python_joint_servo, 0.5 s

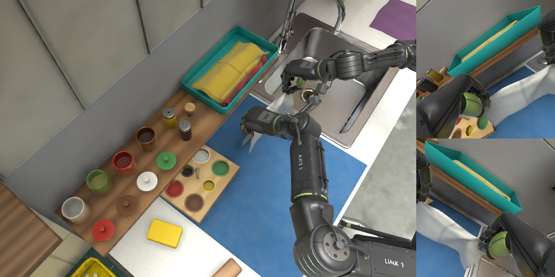R joints 87 30 -77 92 48 -74 65, 619 -86 194, 17 10 -98, 99 -1 17, 0, tips 16 32 125, 21 46 124, 3 47 125, -13 47 122, -28 49 109. L joints 107 32 -105 93 61 -58 75, 618 95 195, 17 -10 -98, -98 1 -17, 0, tips 16 -44 122, 20 -59 125, 4 -57 125, -13 -52 122, -27 -54 109. Torso joints 476. Base. Camera 428 584 1038, 29 -38 -88, -79 -61 0
right.servo_j([1.516, 0.528, -1.344, 1.610, 0.846, -1.297, 1.137])
right.gripper.move(0.000)
right.move_thumb(0.016, 0.032, 0.125)
right.move_index(0.021, 0.046, 0.124)
right.move_middle(0.003, 0.047, 0.125)
right.move_ring(-0.013, 0.047, 0.122)
right.move_little(-0.028, 0.049, 0.109)
left.servo_j([1.871, 0.552, -1.839, 1.627, 1.063, -1.017, 1.308])
left.gripper.move(0.000)
left.move_thumb(0.016, -0.044, 0.122)
left.move_index(0.020, -0.059, 0.125)
left.move_middle(0.004, -0.057, 0.125)
left.move_ring(-0.013, -0.052, 0.122)
left.move_little(-0.027, -0.054, 0.109)
torso.move(0.476)
base.move(0.000, 0.000, 0.000)

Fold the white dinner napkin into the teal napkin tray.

right.servo_j([1.609, 0.532, -1.307, 1.643, 0.875, -1.356, 1.131])
right.move_thumb(0.018, 0.060, 0.114)
right.move_index(0.020, 0.034, 0.118)
right.move_middle(0.005, 0.040, 0.122)
right.move_little(-0.028, 0.050, 0.109)
left.servo_j([1.969, 0.571, -1.801, 1.664, 1.089, -1.071, 1.291])
left.move_thumb(0.018, -0.062, 0.114)
left.move_index(0.020, -0.044, 0.120)
left.move_middle(0.005, -0.051, 0.123)
left.move_ring(-0.013, -0.052, 0.121)
left.move_little(-0.028, -0.055, 0.109)
